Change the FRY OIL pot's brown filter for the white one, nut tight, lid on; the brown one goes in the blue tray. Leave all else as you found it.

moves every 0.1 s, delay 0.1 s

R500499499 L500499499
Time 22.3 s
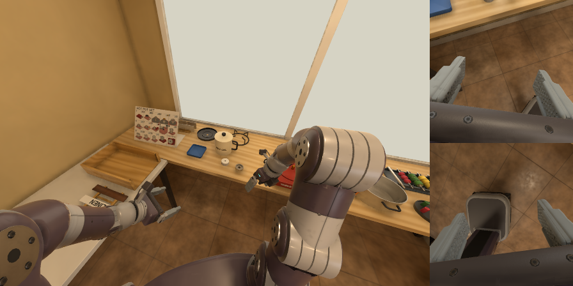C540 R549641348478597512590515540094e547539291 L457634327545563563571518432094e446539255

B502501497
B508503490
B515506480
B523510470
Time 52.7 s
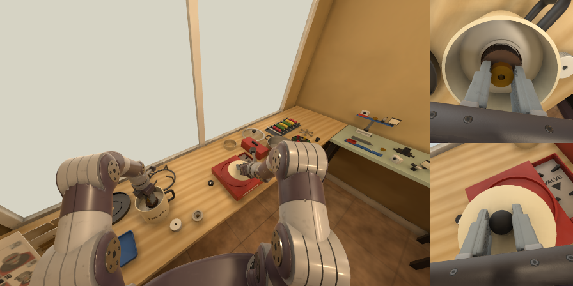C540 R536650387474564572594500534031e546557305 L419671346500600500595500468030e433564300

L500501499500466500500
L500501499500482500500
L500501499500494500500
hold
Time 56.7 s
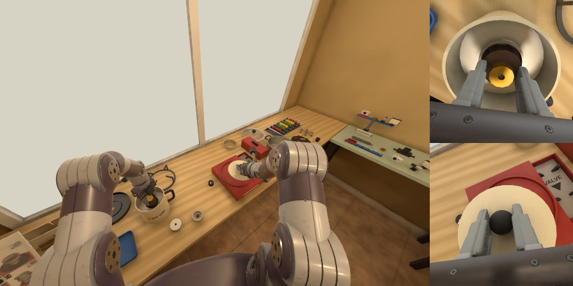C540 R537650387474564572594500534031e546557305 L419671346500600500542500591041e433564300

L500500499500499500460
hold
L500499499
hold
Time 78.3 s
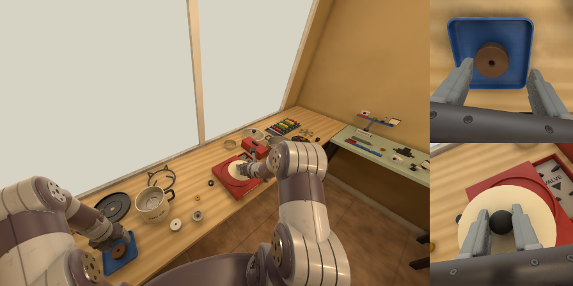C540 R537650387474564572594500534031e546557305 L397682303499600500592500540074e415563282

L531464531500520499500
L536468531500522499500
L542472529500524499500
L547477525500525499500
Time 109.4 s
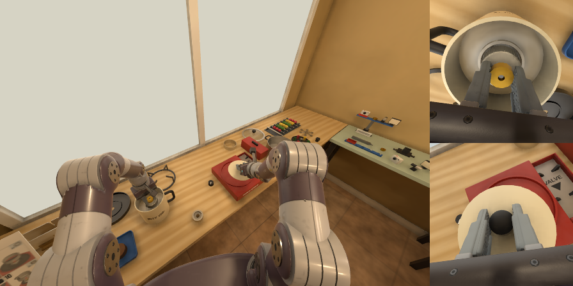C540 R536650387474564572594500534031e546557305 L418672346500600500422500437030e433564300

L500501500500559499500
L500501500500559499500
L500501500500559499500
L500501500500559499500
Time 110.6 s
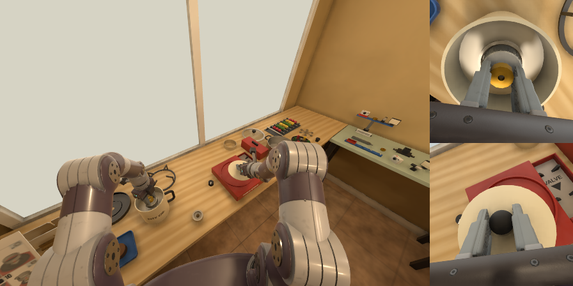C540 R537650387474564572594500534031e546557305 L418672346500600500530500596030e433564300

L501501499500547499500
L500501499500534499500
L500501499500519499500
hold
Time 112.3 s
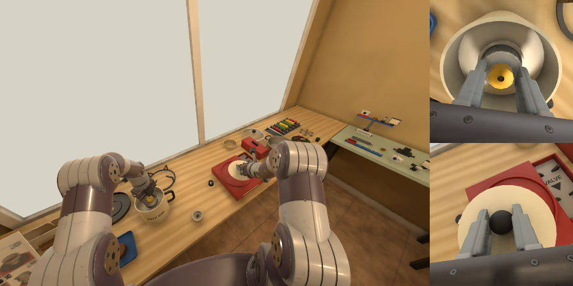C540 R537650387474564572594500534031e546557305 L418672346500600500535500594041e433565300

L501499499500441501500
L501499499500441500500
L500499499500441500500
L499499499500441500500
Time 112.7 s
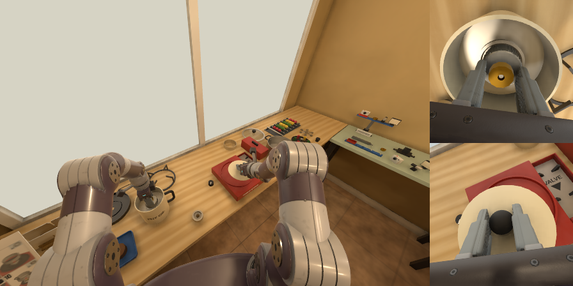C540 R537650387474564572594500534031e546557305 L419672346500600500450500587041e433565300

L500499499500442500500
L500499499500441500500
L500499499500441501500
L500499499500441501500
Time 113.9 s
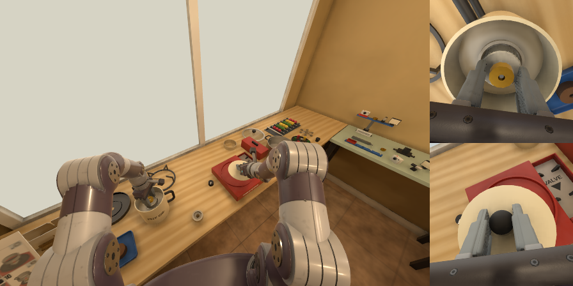C540 R537650387474564572594500534031e546557305 L418672346500600500504500400041e433565300

L500500499501441500500
L500500499501441500500
L500499499500441500500
L500498499500448501500
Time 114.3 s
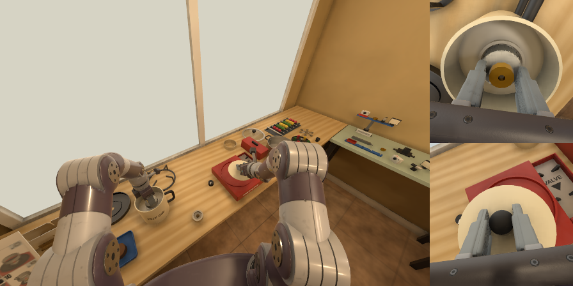C540 R537650387474564572594500534031e546557305 L418672346500600500573500431041e433565300

L500499499500460501500
L501499499500474500500
hold
L500499499500498500500
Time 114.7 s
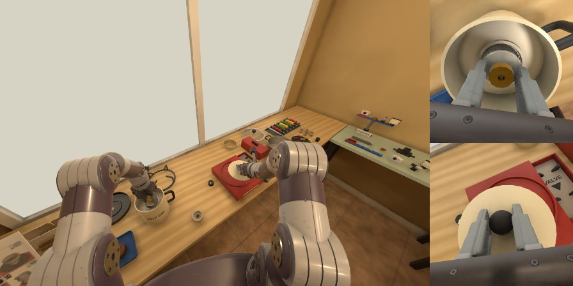C540 R537650387474564572594500534031e546557305 L419672346500600500600500497041e433564300

hold
L500499499500500500500
hold
L500499499500500500460
hold
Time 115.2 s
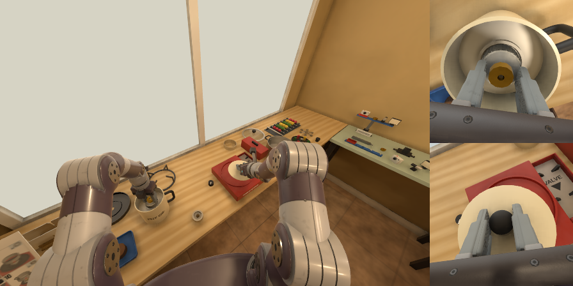C540 R537650387474564572594500534031e546557305 L419672346500600500600500499036e433564300

L500500499
hold
L500500499500507500500
L500500499500518500500
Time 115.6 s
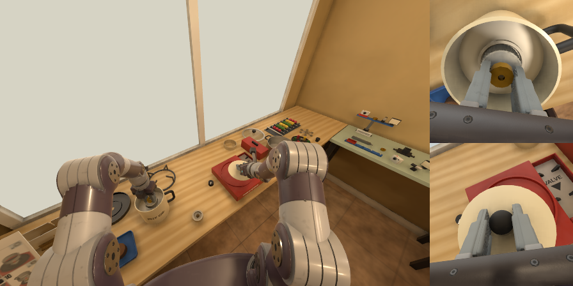C540 R537650387474564572594500534031e546557305 L418672346500600500600500498030e433565300

L500500499500533500500
L500501499500548500500
L500501499500556500500
L500501499500558499500
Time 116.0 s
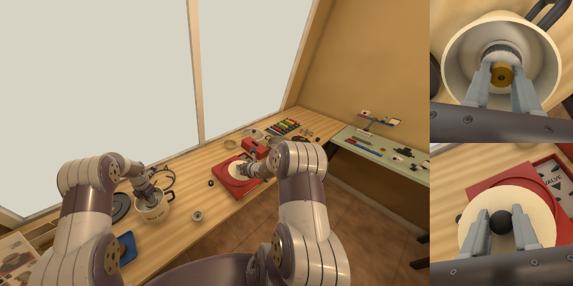C540 R537650387474564572594500534031e546557305 L418672346500600500589500454030e433565300

L500501499500559499500
L500501499500559499500
L500501499500559499500
L500501499500559499500
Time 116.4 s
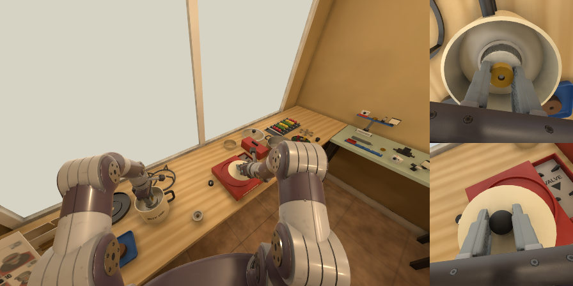C540 R536650387474564572594500534031e546557305 L418672346500600500510500400030e433564300

L500501499500559499500
L500501499500559499500
L500501499500559499500
L500501500500559499500
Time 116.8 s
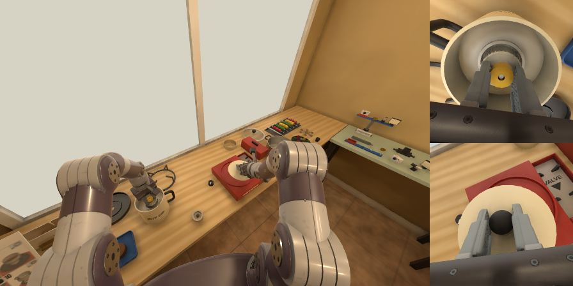C540 R536650387474564572594500534031e546557305 L418672346500600500437500422030e433564300

L500501500500559500500
L500501500500559500500
L500501500500559500500
L500501500500559499500
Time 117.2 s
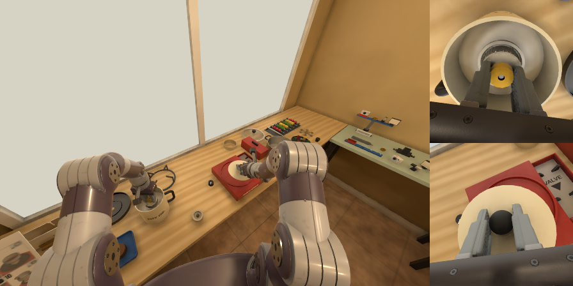C540 R537650387474564572594500534031e546557305 L418672346500600500401500510030e433565300

L500501500500559499500
L500501500500559500500
L500501500500559500500
L500501499500559499500
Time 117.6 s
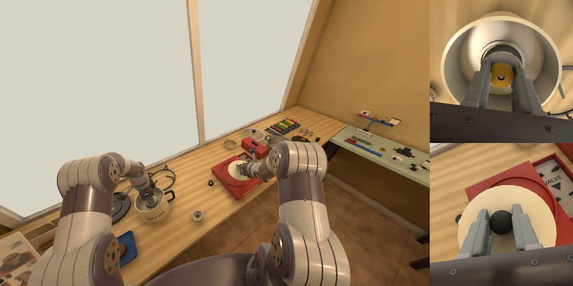C540 R536650387474564572594500534031e546557305 L418672346500600500445500584030e433565300

L500501499500559499500
L500501499500559499500
L500501499500559500500
L500501499500559500500
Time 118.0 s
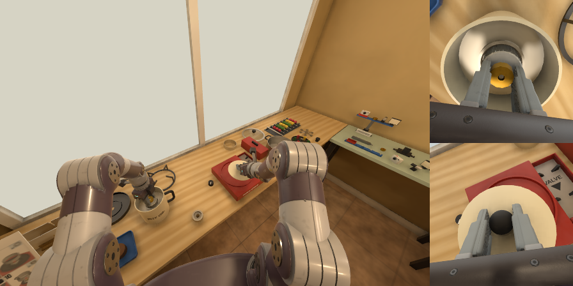C540 R536650387474564572594500534031e546557305 L418672346500600500530500595030e433565300

L500501499500552500500
L500501499500540500500
L500501499500526500500
hold
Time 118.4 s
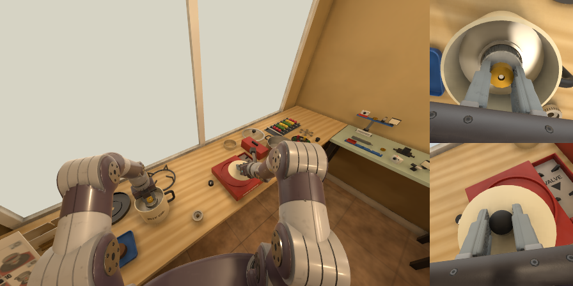C540 R537650387474564572594500534031e546557305 L418672346500600500584500554030e433565300

L500501499500503500500
hold
hold
L500501499500499500511
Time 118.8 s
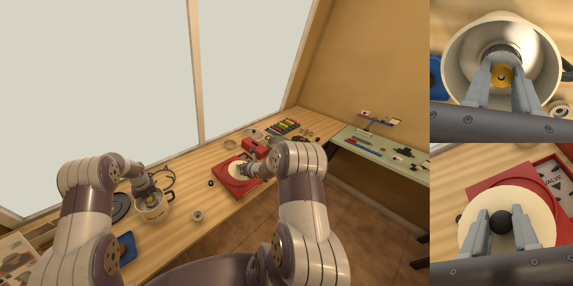C540 R537650387474564572594500534031e546557305 L418672346500600500587500549030e433565300

hold
hold
hold
L500499499500494500500
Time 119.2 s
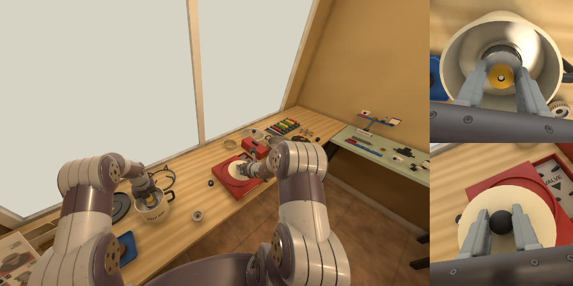C540 R537650387474564572594500534031e546557305 L418673346500600500587500549041e433565300

L500498499500483500500
L500498499500470500500
L500499499500458500500
L500499499500451500500
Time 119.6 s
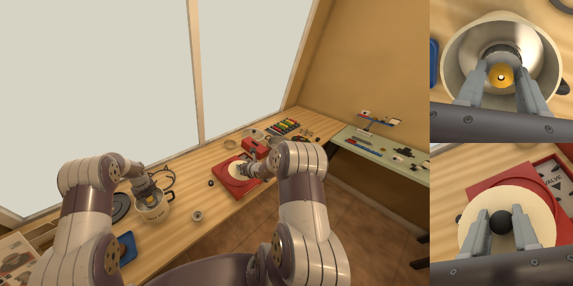C540 R537650387474564572594500534031e546557305 L418672346500600500566500575041e433565300

L500499499500448500500
L500499499500448500500
L500499499500448500500
L500499499500448501500
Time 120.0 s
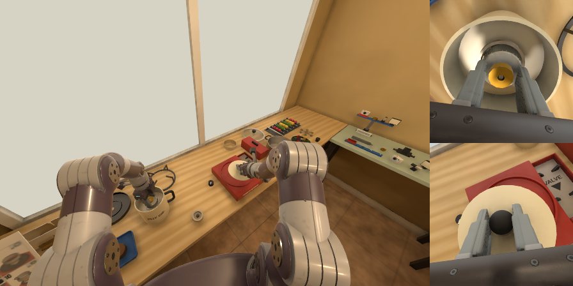C540 R537650387474564572594500534031e546557305 L418672346500600500495500600041e433565300

L500499499500448501500
L500499499500448500500
L500498499500448500500
L500498499500448500500
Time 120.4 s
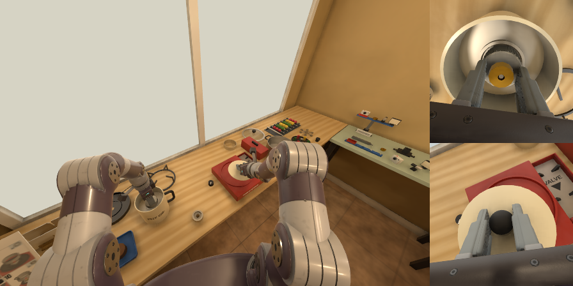C540 R537650387474564572594500534031e546557305 L418672346500600500426500567041e433565300

L500499499500448500500
L500499499500448500500
L500499499500447500500
L500499499500453500500
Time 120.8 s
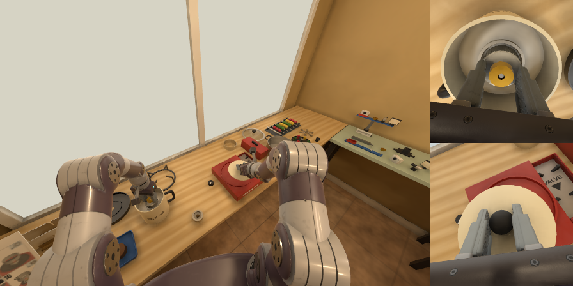C540 R537650387474564572594500534031e546557305 L418672346500600500400500505041e433564300

L500499499500464500500
L500499499500478500500
L500499499500491500500
L500499499500498500500
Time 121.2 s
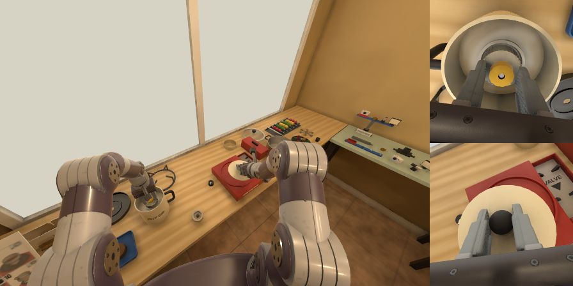C540 R537650387474564572594500534031e546557305 L418672346500600500413500451041e433564300

hold
hold
L500499499500500500460
hold
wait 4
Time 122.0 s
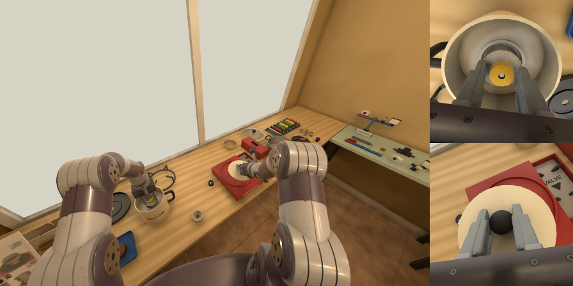C540 R537650387474564572594500534031e546557305 L418672346500600500413500450033e433564300

hold
hold
L500500499500506500500
L500500499500516500500
L500500499500528500500
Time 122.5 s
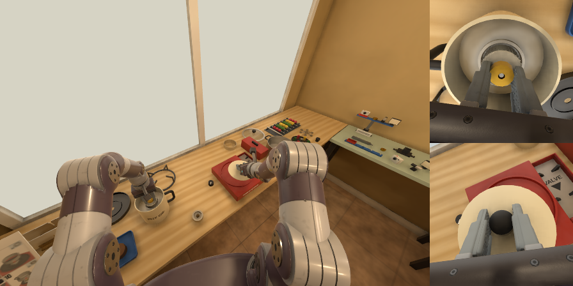C540 R537650387474564572594500534031e546557305 L418672346500600500410500456030e433564300

L500501499500540500500
L500502499500548500500
L500502499500550499500
L500503499500550499500
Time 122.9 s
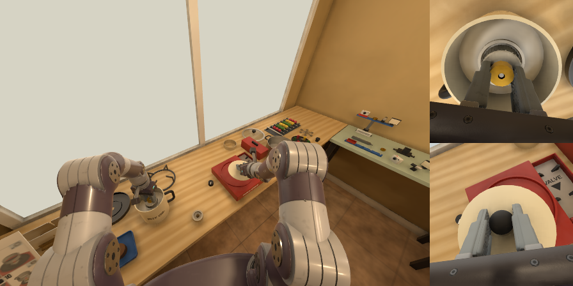C540 R536650387474564572594500534031e546557305 L418672346500600500401500517030e433565300

L500503499500550499500
L500504499500550499500
L500504499500551499500
L499505499500545499500
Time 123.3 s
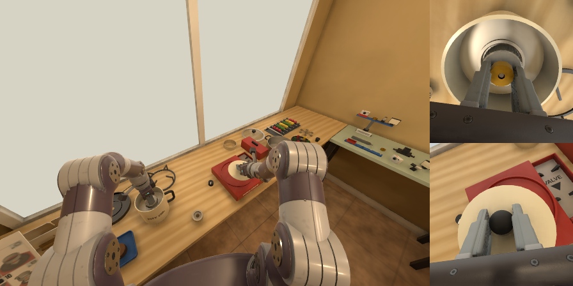C540 R536650387474564572594500534031e546557305 L418672347500600500439500580030e433565301

L499505499500534499500
L499505499500526500500
L499505499500521500500
L499505499500518500500
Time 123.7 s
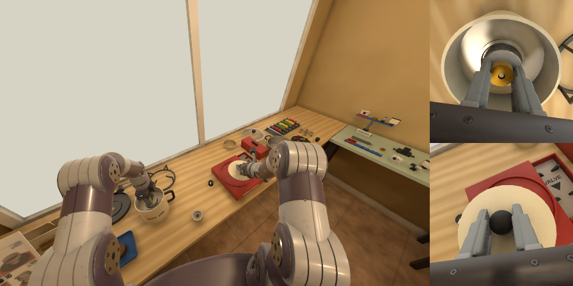C540 R536650387474564572594500534031e546557305 L418672346500600500484500599030e433565301

L499505499500517500500
L499505499500517500500
L499505499500517500500
L499505499500513500500
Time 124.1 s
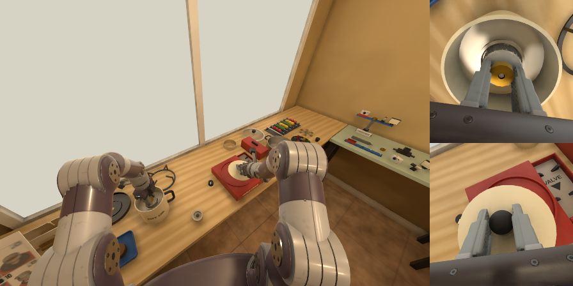C540 R536650387474564572594500534031e546557305 L418672346500600500510500600030e433565301

L499505499500507500500
hold
hold
L499502499500501500520
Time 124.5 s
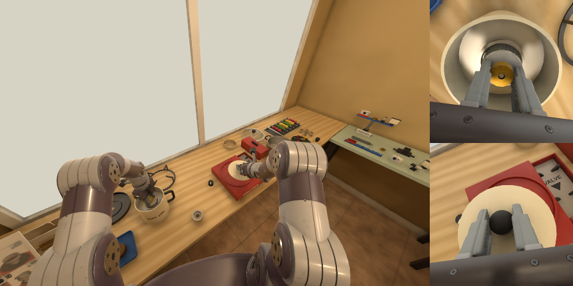C540 R536650387474564572594500534031e546557305 L418672346500600500518500598030e433565300

R497499499 L499497499
R482499496500496500500 L499483500
R466498491500491500500 L497469497500499500500
R452498488501488500500 L486462488500495500500
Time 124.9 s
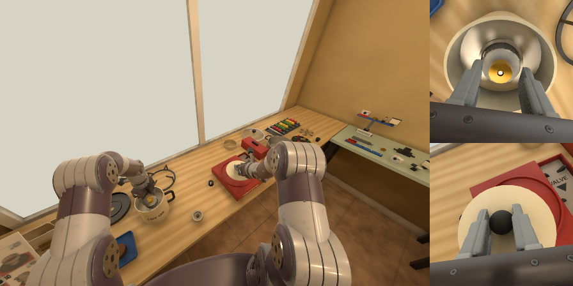C540 R531650386471564571593500538031e545557304 L418668346500600500518500598050e433563298

R444500487501486500500 L472461481500491500500
R440500487500484500500 L461469474500487499500
R439501487499484501500 L455479471499485500500
R439501487500484501500 L452487468499484500500
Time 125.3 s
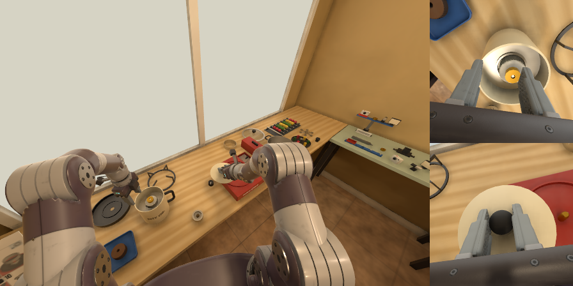C540 R507650381457564564583500556031e538557304 L406653337500600501504499600050e431554289

R440501487500484500500 L452491468499483500500
R440501486500485500500 L454494468499483500500
R440501486500486501500 L458496470500485501500
R441501486500486501500 L466498476500488501500
